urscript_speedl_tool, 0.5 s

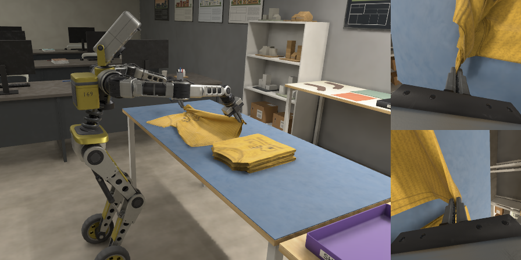R 262 524 1732, 51 82 27, 72 -57 39, 5. L -79 601 2295, 42 88 22, -78 47 -41, 3. Base. Camera 646, 1 32 95, 100 -3 0

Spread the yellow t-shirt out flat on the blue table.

speedl(in_tool([-0.002, 0.000, 0.042, -0.02, 0.00, 0.00]), a=5) # right
rq_move(255) # right
speedl(in_tool([0.000, -0.003, 0.021, 0.00, 0.00, 0.00]), a=5) # left
rq_move(251) # left
set_base([0.000, 0.000, 0.000])
